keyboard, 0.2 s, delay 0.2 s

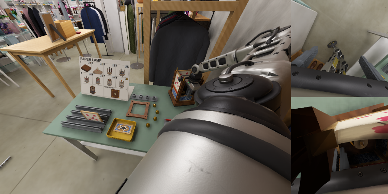R 300 479 499, 0 100 0, -12 0 99, 5. L -410 242 -259, 0 100 0, -20 0 98, 110. Base. Head -50 45. Camera 574, 0 71 71, 100 0 0

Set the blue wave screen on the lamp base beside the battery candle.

R> z18
